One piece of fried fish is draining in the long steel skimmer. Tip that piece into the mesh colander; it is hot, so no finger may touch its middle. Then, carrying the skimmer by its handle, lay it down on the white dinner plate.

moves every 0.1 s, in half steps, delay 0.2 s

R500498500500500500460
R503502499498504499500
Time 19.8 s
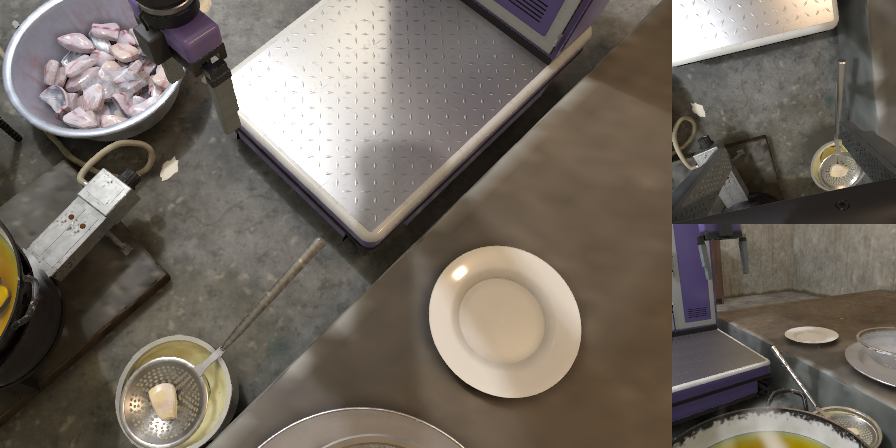C570 R453652349500599488571492430110e464595441

R504506495496510498500
R510514489494520495500
R515520483490530493500
R518526477486538491500
R519532474484546488500
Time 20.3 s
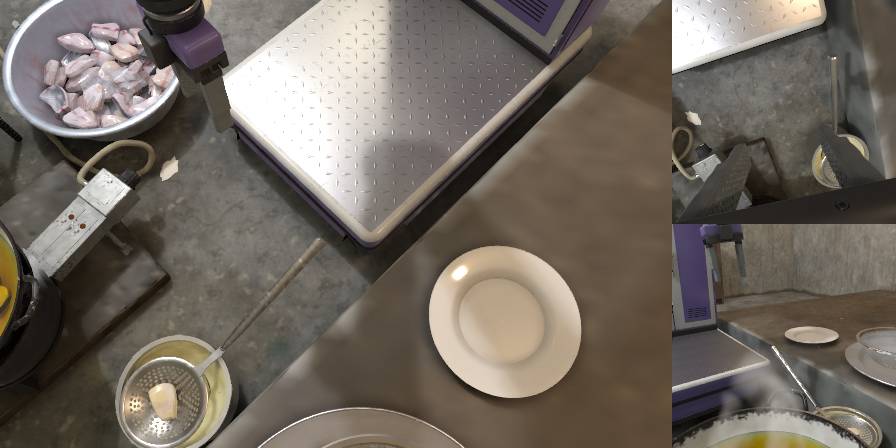C570 R454654348501599485564488424070e467595442

R519534474484548488500
R519534474484548488500
R520534472482550487500
R522534473482550487500
R519534474483548490500
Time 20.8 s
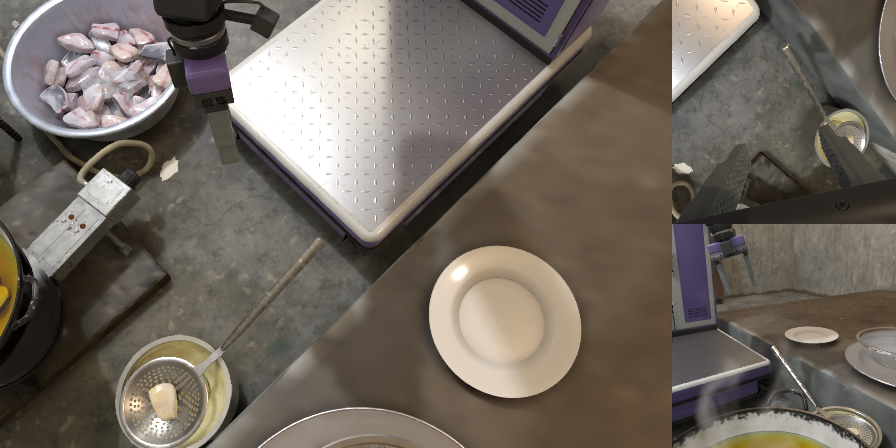C570 R460663341502596471525471408070e480596443

R518534476483548490500
R518534476484550488500
R518534476484550488500e571498481
R517532473484548488500e574498476
R517532475484548488500e574496471
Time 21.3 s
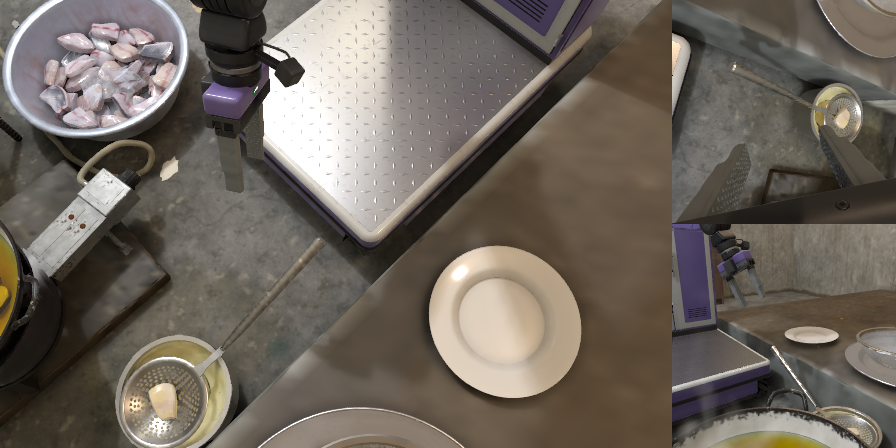C570 R465675333494589455471455415070e497595442

R518534476483550490500
R518534477483550490500
R516534477482548487500
R518534477482548487500
R517534479484548488500
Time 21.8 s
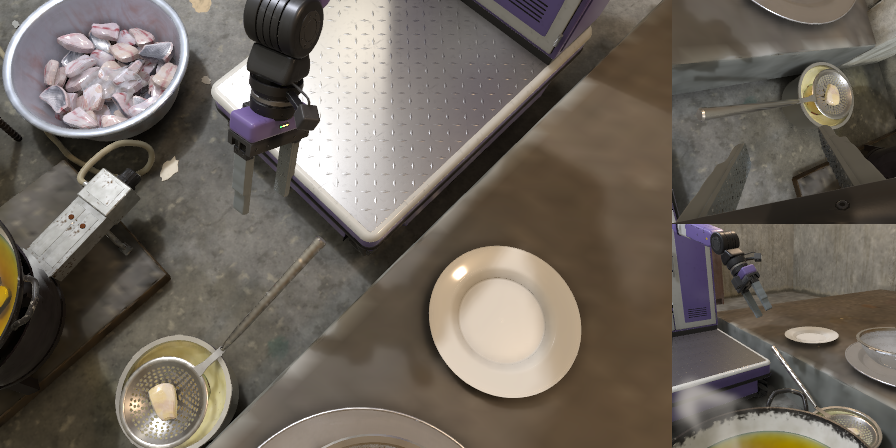C570 R470685326480583447432450447070e518594432

R517534479484548488500
R517534479484550488500
R517534479484550488500
R517534479484548488500
R517534479484548488500
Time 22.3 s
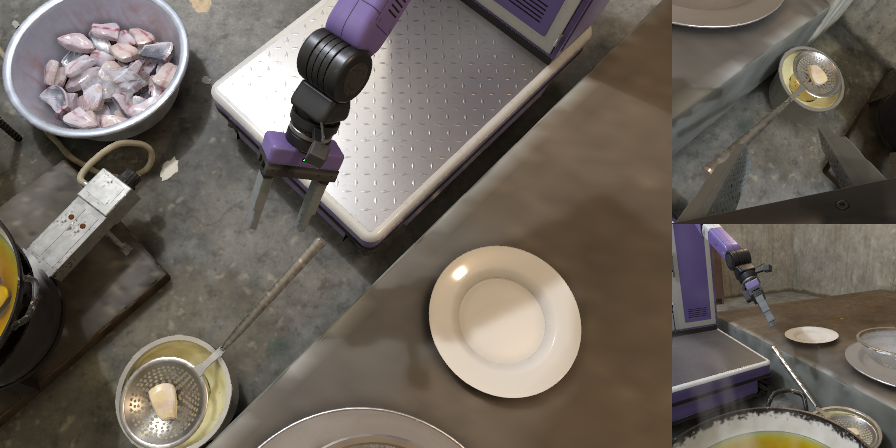C570 R475695319464577447411455494070e538591412

R518536480484550488500
R517534479484548488500
R518532482486544489500
R514528485487540489500
R511522490491532491500
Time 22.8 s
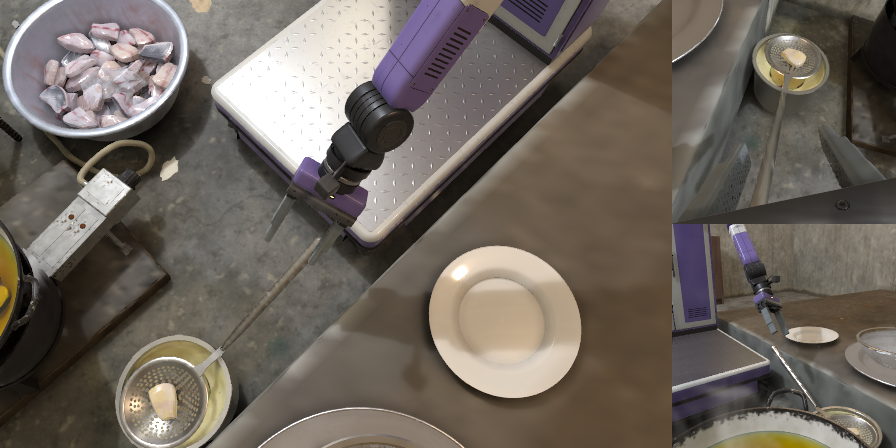C570 R480705313450574455415468542070e548586384

R508514493494522495500
R504506495495512496500
hold
R502500501500500500500
hold
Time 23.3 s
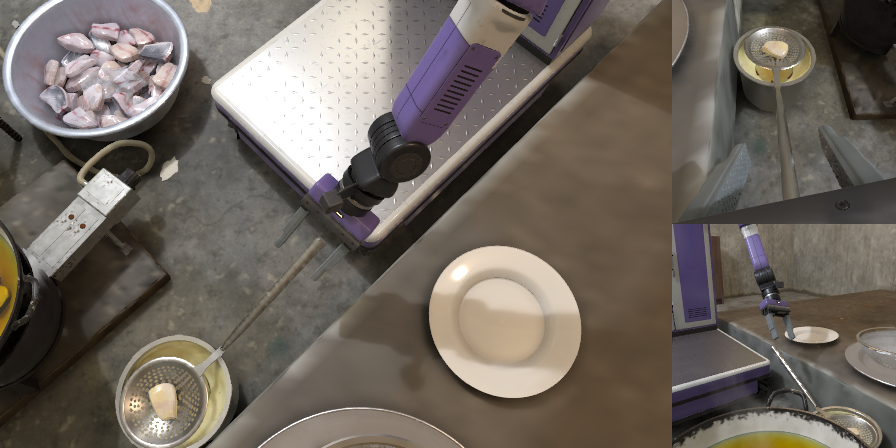C570 R482710311445574462425477562070e547585369

R499498502
R499502502
R500518500e497520505
R498534499e498538504
R497538501e501542503
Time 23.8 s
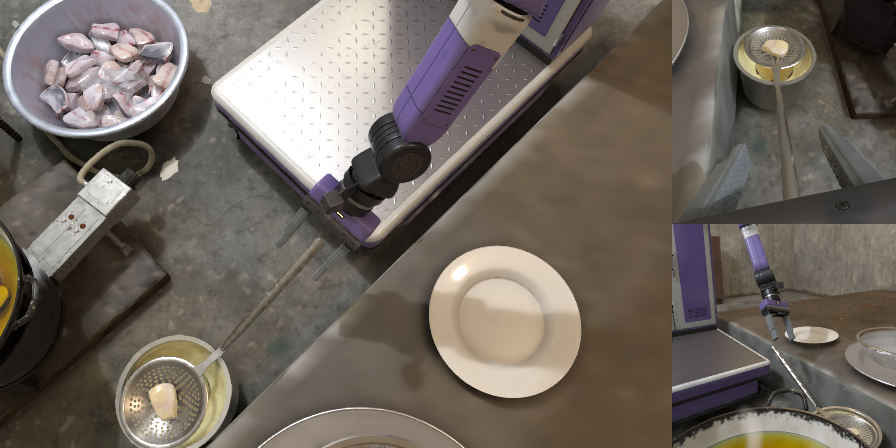C570 R482711311445574462425476562070e547586369

R499534502e504536502
R500522500e506526501
R500506500e504510500
hold
hold
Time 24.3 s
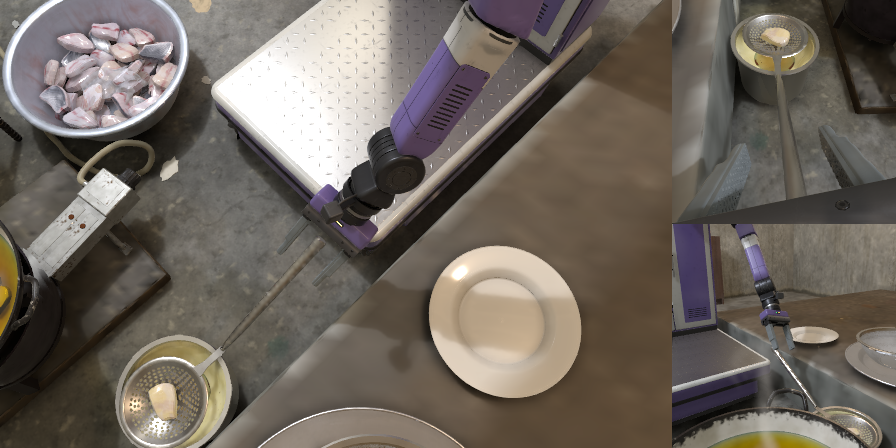C570 R482720311445574462425476562070e547595370

hold
hold
R495508497
R487518494
R478530490
R472540484
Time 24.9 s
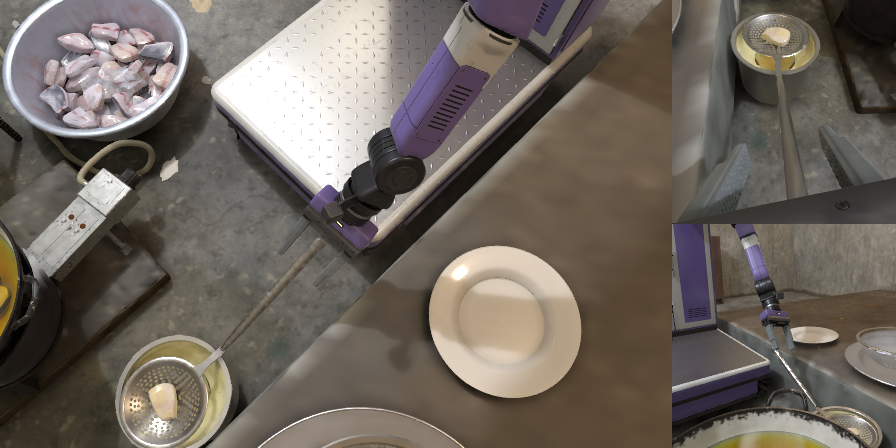C570 R482721311445574462425476562070e546596370

R465550481
R465552481
R470542483
R479532488
R485524490498500499500
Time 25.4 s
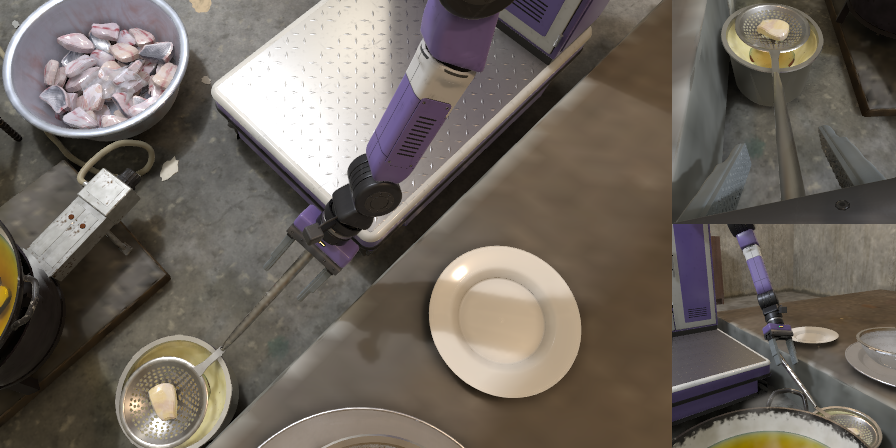C570 R474733306444574462426476562070e532606364

R487516494
hold
R498500499
hold
hold
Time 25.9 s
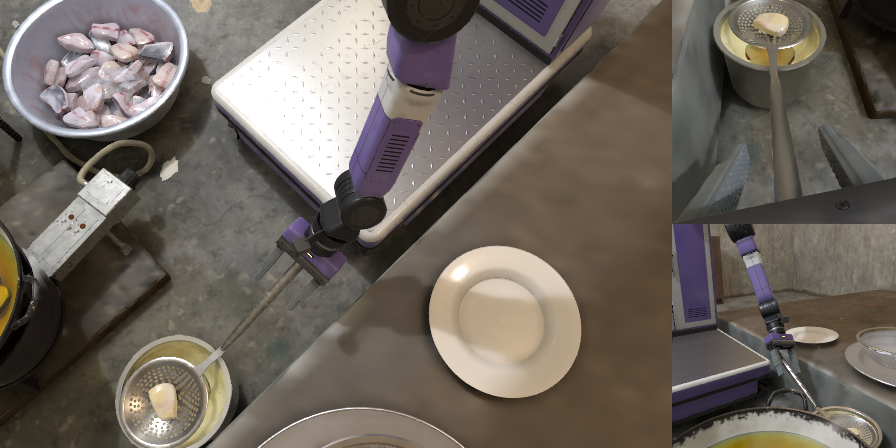C570 R469739304444574462426476563070e522611362

hold
hold
hold
R502496501
hold
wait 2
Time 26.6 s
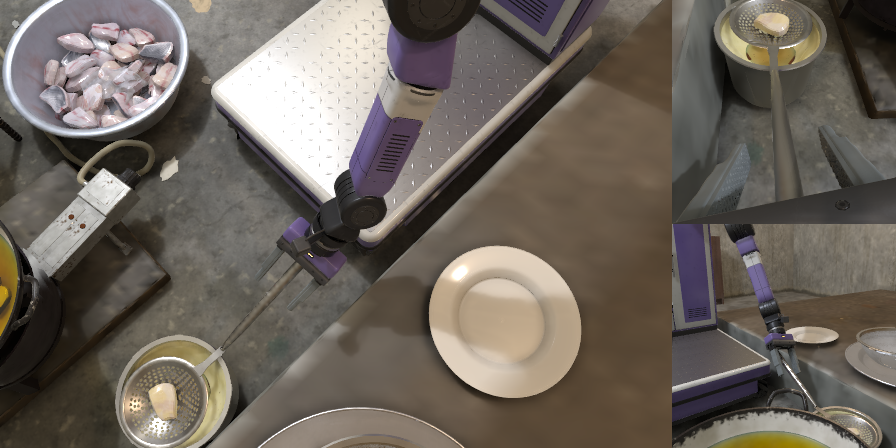C570 R470739304445574462426477562070e523611362

R500498500500500500460
R500498500500500500460
R500498500500500500460
R500498500500500500460
R500498500500500500460
R500498500500500500470
hold
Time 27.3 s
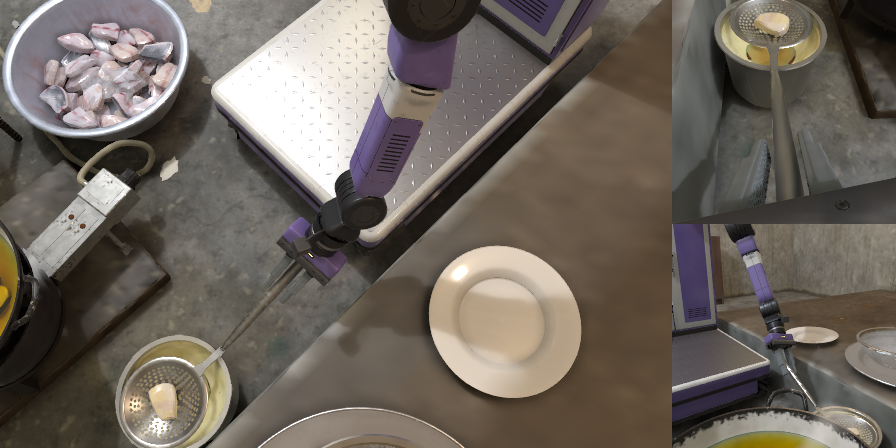C570 R470739304445574462426476562030e523611362

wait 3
R497486501
R496474503500498500500
R496458503499496502500
R496440505496496503500
R496420505496496503500
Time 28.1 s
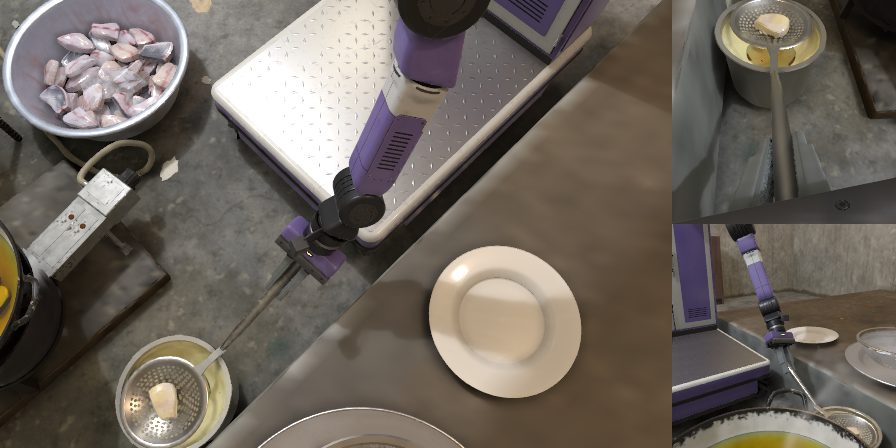C570 R469737304446575462425477562019e526609362

R496402503497496507500
R502394501497494507500
R508394497496492505500
R515404492496492505500
R521418488497494507500
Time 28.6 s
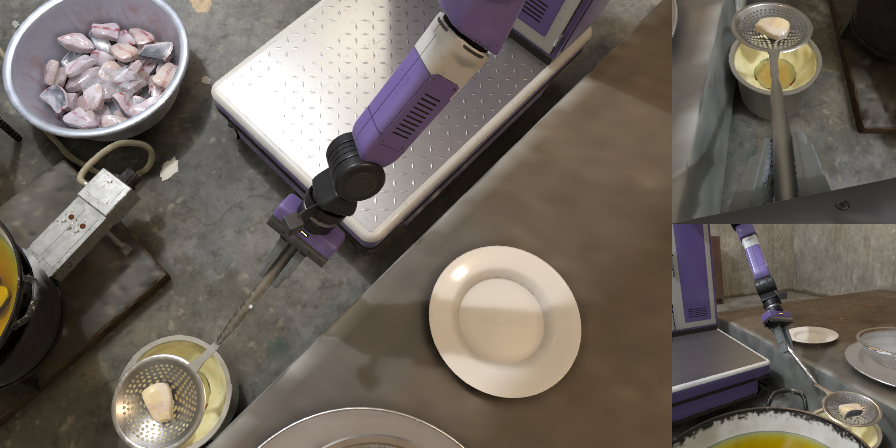C570 R470718305448576460422477558019e545597368

R521442488496494505500
R518466491496496503500
R507482495
hold
R498496499
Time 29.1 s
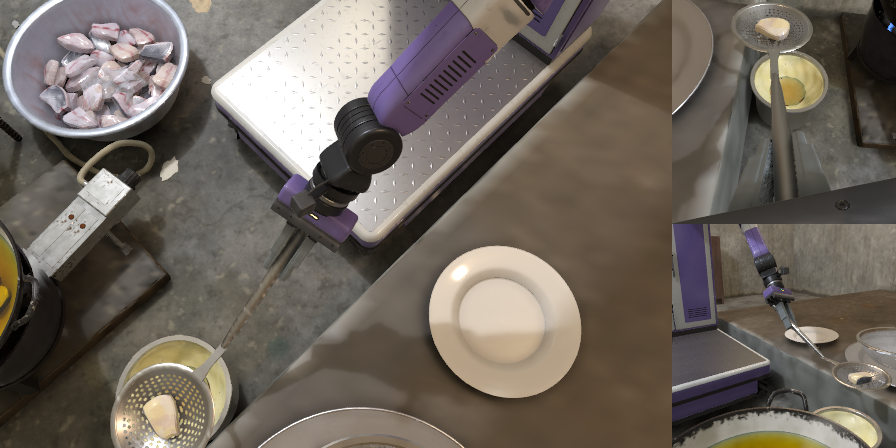C570 R475697303451575455418477552019e556586372

hold
R500496500496498505500
R502492501494496504500
R504484500494494504500
R509472500494488504500
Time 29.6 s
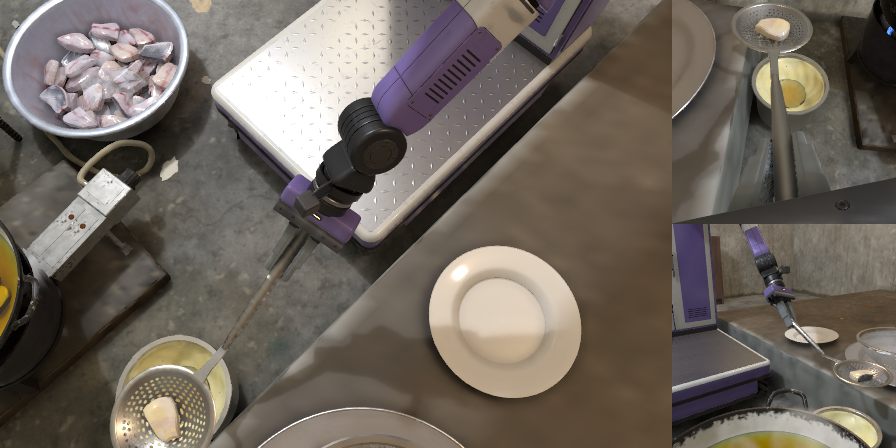C570 R476696302451574454417476551019e556586373

R514462498494480504500
R517456493496474505500
R522454486496472505500
R528460478494470504500
R529470472494470504500
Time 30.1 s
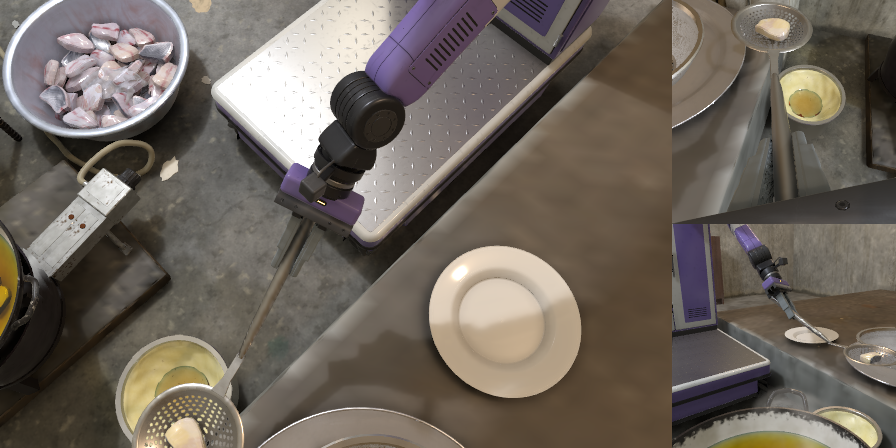C570 R480688301460573445409477535019e556588387

R527478467494470504500e467530542
R527484462494470504500e460536532
R527490458495470502500e450544525
R528494451496470500500e444546515
R528500447495470497500
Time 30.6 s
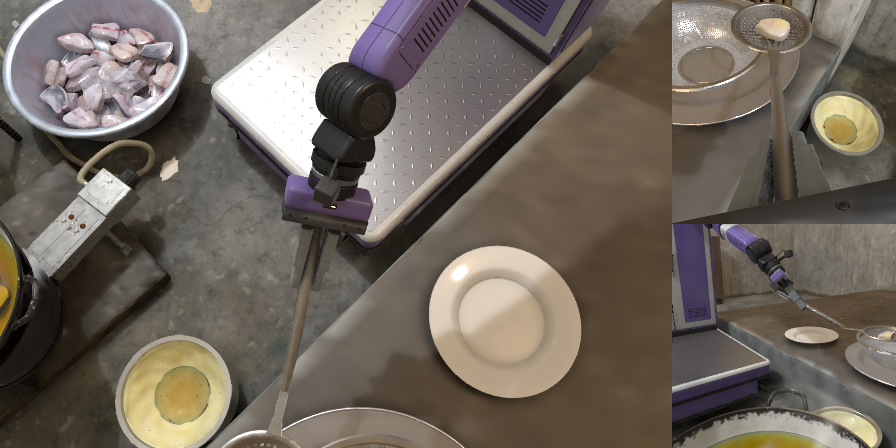C570 R488682292478571434403476507019e549595400

R531508444495474493500
R538520440495480478500
R544532441496486462500e426550460
R543540452498496448500
R542542465503506439500
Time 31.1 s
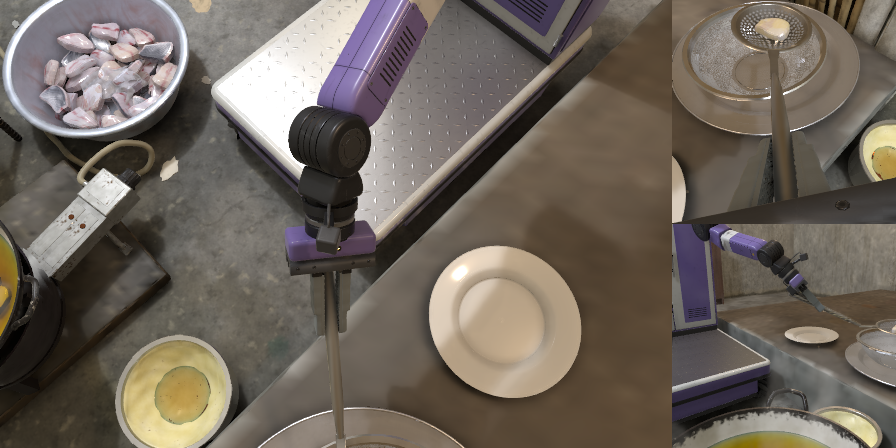C570 R498686277504572431402488482019e532609399

R535530479507512435500
R531514491509518431500e465516461
R529496496509524431500e485508466
R526484497511526432500e496502471
R523478498511524432500e495500473
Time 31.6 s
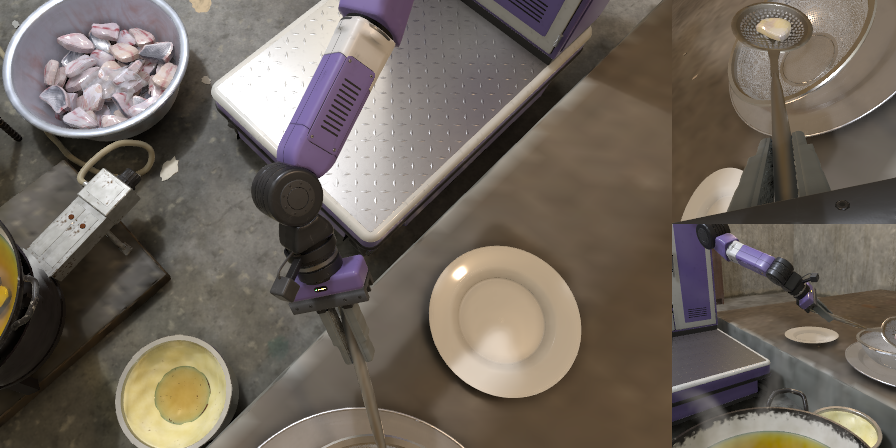C570 R508695270536565434409540490019e516617387

R519474498510524434500e494502475
R513470495510524434500e492502474
R508470493511522432500e489502472
R502470492509522431500
R497470492510522434500
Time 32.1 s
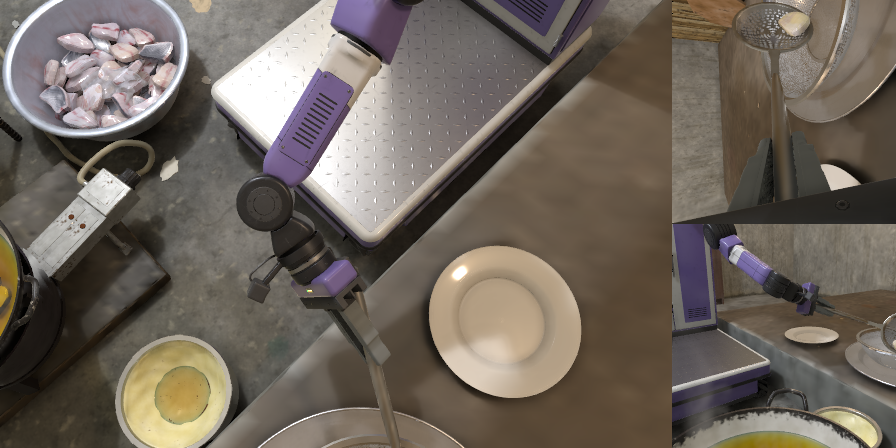C570 R514690269556544430452586516019e515617379

R495472493509518440500
R492476494506514450500
R493482497504510464500
R495488497501506476500
hold
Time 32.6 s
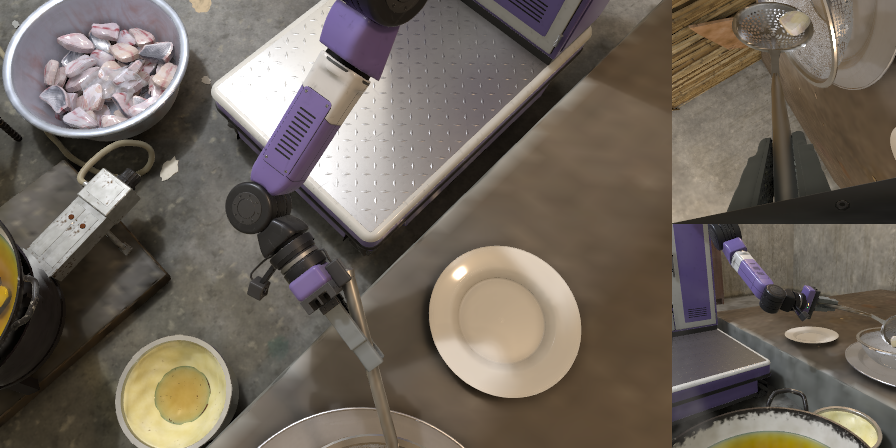C570 R513683267561517423513594531019e511618373

R497496501497502496500
hold
hold
R503490504495496506500
R507480508492494516500
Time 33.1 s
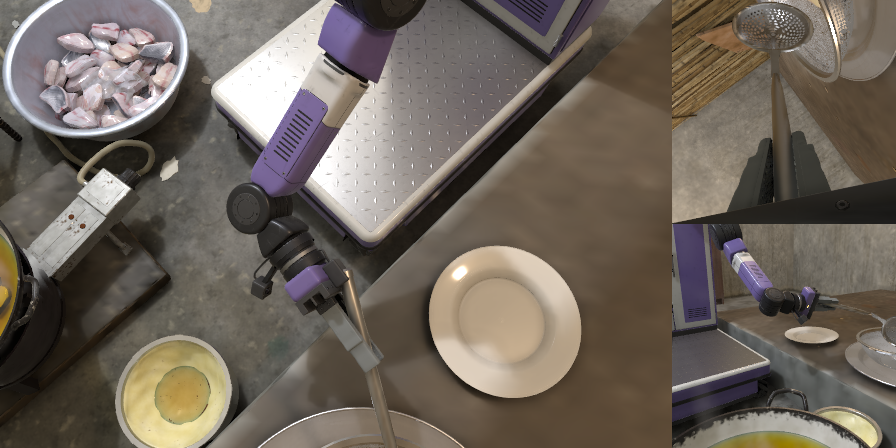C570 R512682266560512421524592532019e510618372

R512466517490490531500
R516456526485484544500
R523452544480476555500e552484545
R529454565478470560500
R528470580476466564500
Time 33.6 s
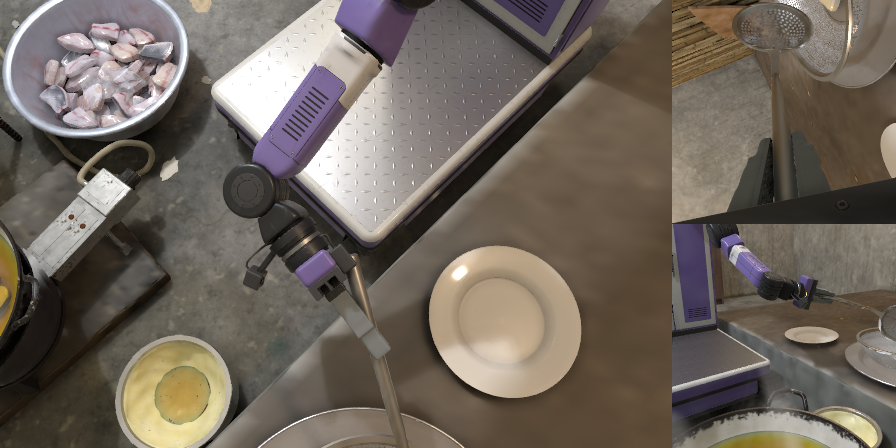C570 R515675271563525426493596527019e517616378

R526490588475464566500
R523508591473464565500
R519518589474462563500
R513528584472462562500
R509532578470462563500e514472578
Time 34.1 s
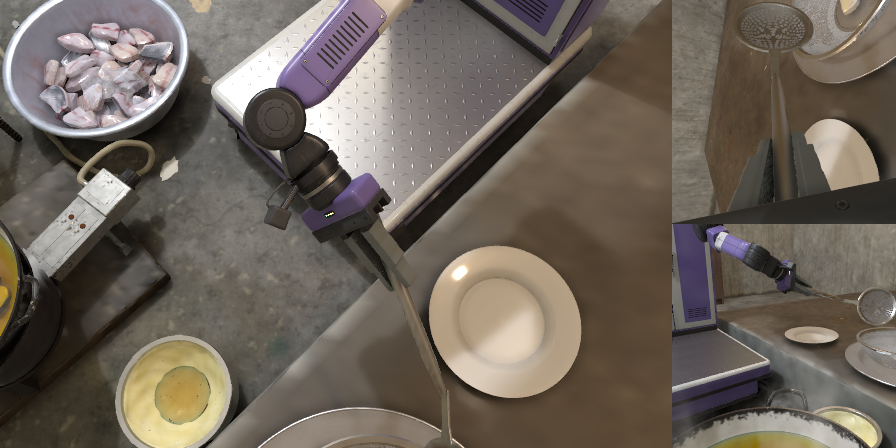C570 R522672294561550439434575496019e529610397

R507534572468464562500
R505536567469464560500
R502536561467462560500
R503536555464462556500
R507540550468466547500
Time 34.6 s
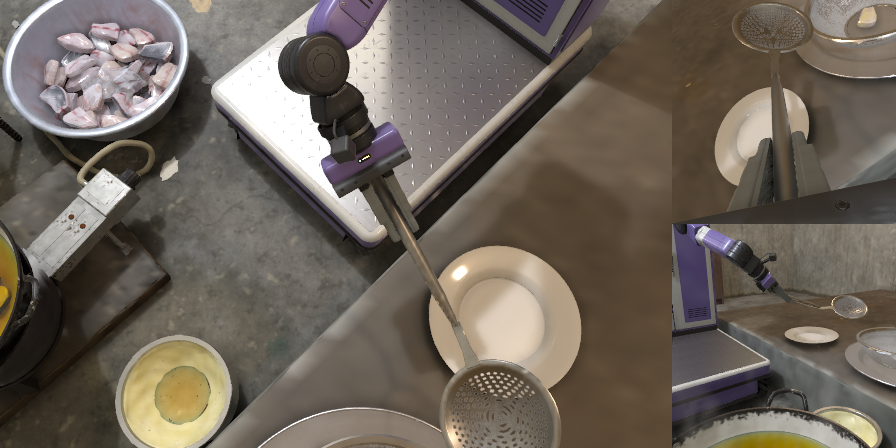C570 R524682315546567442414519453019e531603420

R511548547475472537500
R516558545482476523500
R521568544489480510500e456514512
R519578538496486503500e461524494
R517584530500492500500e459530485
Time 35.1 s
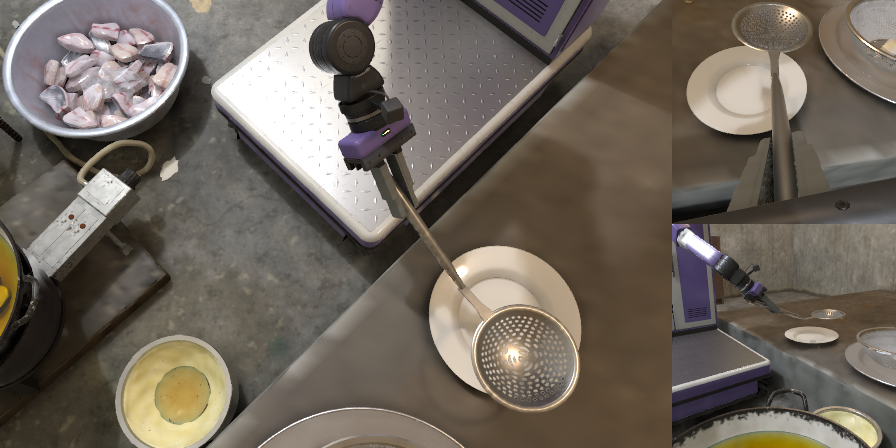C570 R527697328539568438432476431019e521600436

R514578522e462530477
R509564513498496499500e467528475
R505544507e476520480
R501524503e485512486
R501510503499500497500e490506493
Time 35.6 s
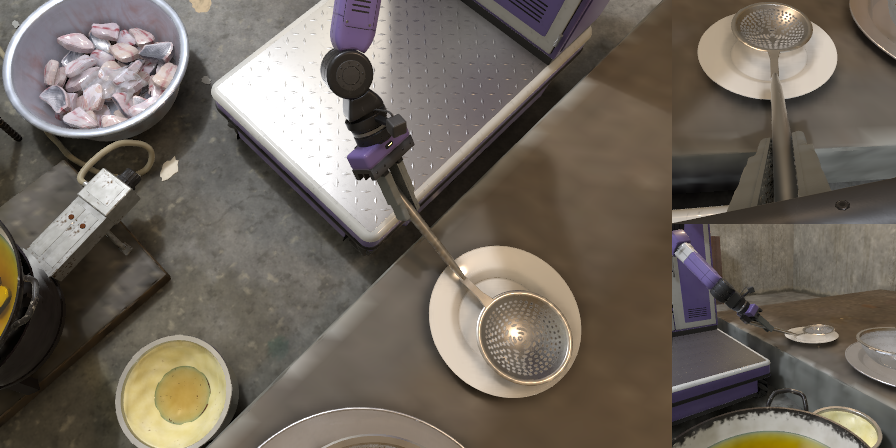C570 R530718335542568440437475427019e511607432

R502506501e495504497
Re498502499
hold
hold
R500500500504500502540
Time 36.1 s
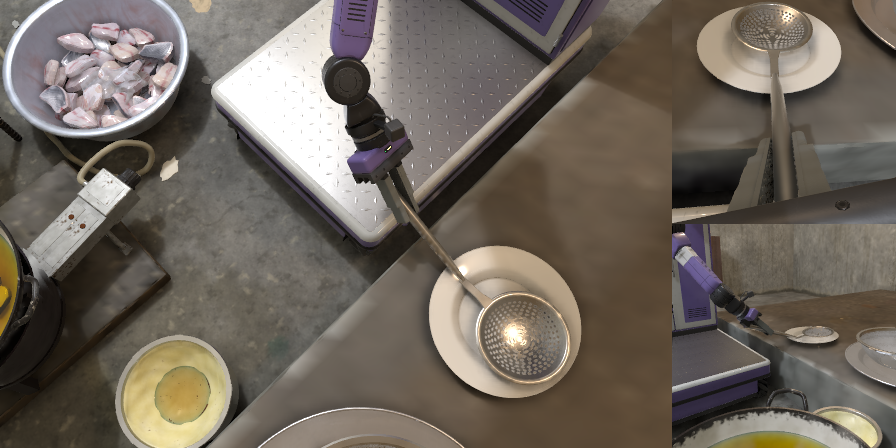C570 R531721335543567440436475427019e509609430

R500500500504500502540
R499500502502500501540
R500498500502500501540
R500498500500500500523
hold
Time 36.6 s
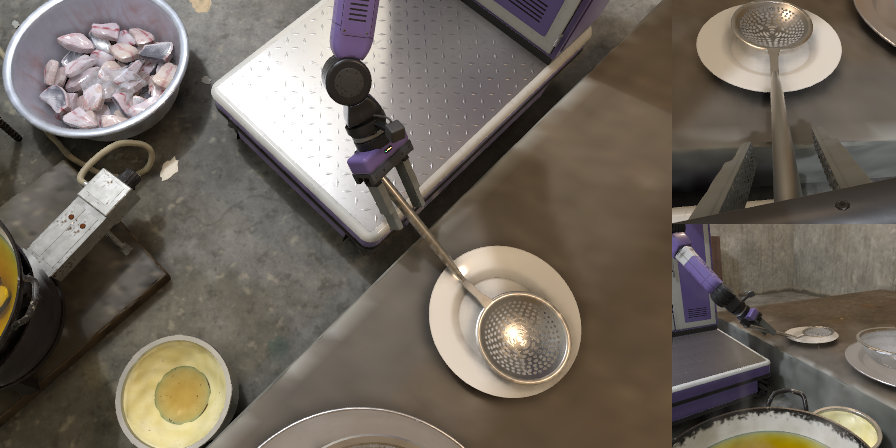C570 R531721335543568441436476427057e509609430

hold
hold
R499492502
R499480506
R500462513
R501440521
